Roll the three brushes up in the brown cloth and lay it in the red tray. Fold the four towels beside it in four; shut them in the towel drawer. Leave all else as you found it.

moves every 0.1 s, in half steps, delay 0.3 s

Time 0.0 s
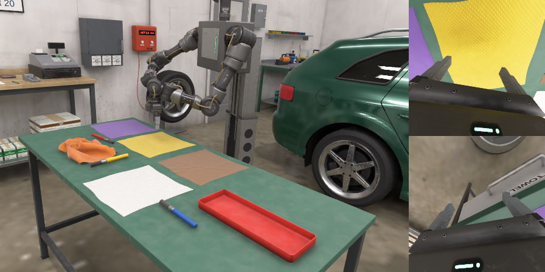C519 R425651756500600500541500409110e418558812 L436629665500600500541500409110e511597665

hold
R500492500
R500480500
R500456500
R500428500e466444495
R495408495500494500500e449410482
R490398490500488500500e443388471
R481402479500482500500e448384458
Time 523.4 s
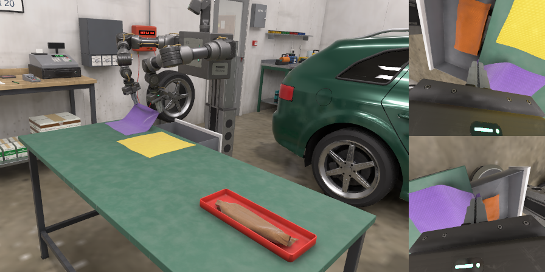C519 R393621770527595518569468565002e364526809 L439621720519595525431531434002e459535656

R510492508503500497500e500484500 L510490508e502498500
R505494503502500498500e502488498 Le500498500
R502498502e498494500
hold
hold
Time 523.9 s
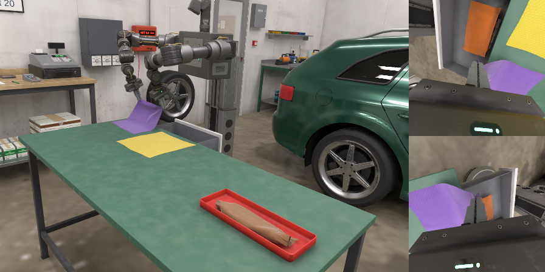C519 R397617773530593522567463564002e364522810 L443616724523593529433537436002e459533655

hold
R495504497 L497504497
R488508492 L490508494
R479514486 L479514486
R470520482 L469520480
R462526477 L462526475
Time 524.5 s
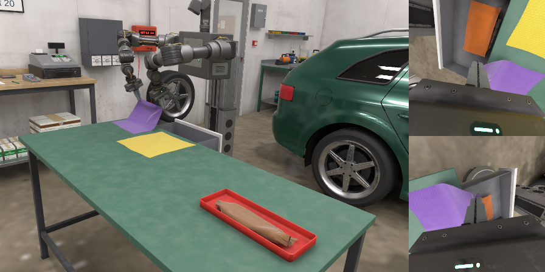C519 R396617773531593522567463564002e364521810 L443617724523593529433537436002e459533655

R460528476 L457528472
R460528474 L455528471500500500500
R462528475500500500500 L455528471502500500500
R462528475 L457528470
R462528477 L457528470
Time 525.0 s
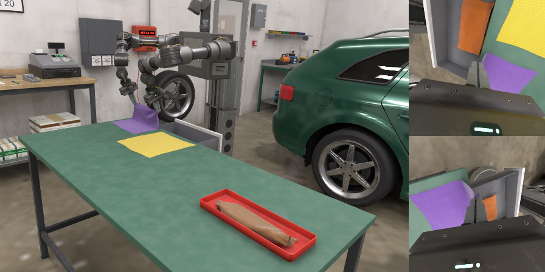C519 R388622768531592522567462564002e365524805 L434622718523593529433537436002e458535657

R462526477502500500500 L455526471500500498500
R462528477 L457528470
R464530477 L457528472
R464532475500500500500 L461532472500500500500
R464534475502500498500 L462534474502500500500
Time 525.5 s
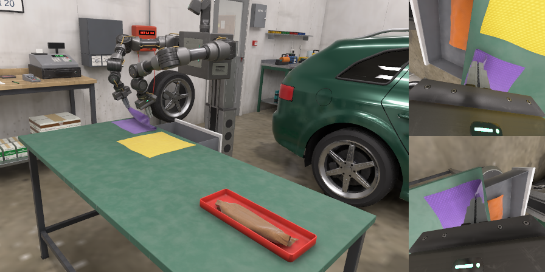C519 R379629762532592523567461563002e367529797 L423629711525592531433539437002e455538662

R464538475503500497500 L463538473503500497500
R464540475 L465540473
R466542475502500500500 L466542475502500498500
R470542476502500500500 L473542477
R477538478 L475538479
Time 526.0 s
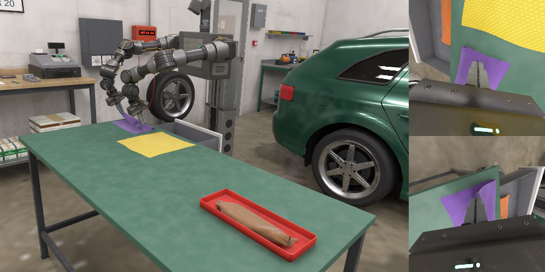C519 R370637756534591524566459563002e372536785 L414637705526591532434541437002e450542671

R484528483 L484530483
R490518490 L490518490
R495510495 L495510497
hold
L500500500
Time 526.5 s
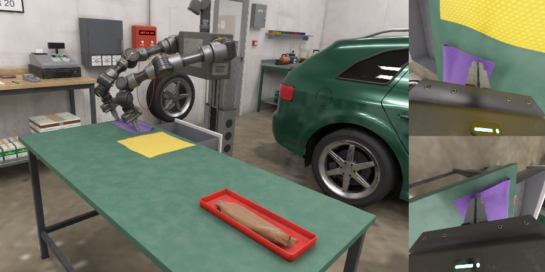C519 R364646751534590525566458562002e384549769 L408646700527590533434542438002e445550687

hold
hold
R497500497497500503500 L502500500498500502500
R492500493495500505517 L500500500495500505517
R492498493495500505500 L498500498495500505500
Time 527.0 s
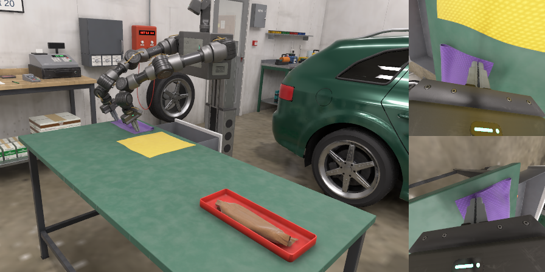C519 R364647751534591525566458562002e386551768 L407647700527591533434542438002e445552689

R495498495 L497498497
R495498495497500503500 L495498495498500502500
R492500493497500503500 L492500493497500503500
R490500494495500505500 L492500493495500505500
R490500490495500505500 L490500492495500505500
